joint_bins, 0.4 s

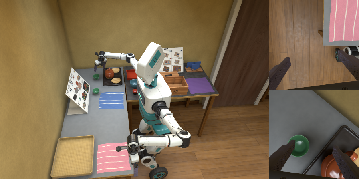R joints 101 85 -100 63 -106 74 45, 410 -772 923, 16 -36 -92, -91 -42 1, 100. L joints 16 107 -6 102 108 -96 10, 341 506 1022, 0 0 -100, 0 -100 0, 128. Torso joints 325. Base. Camera 502 1143 2227, -20 -73 -65, -97 25 0

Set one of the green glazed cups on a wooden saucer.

110 107 122 102 157 102 92 200 129 128 127 128 128 128 128 255 128 128 128 128
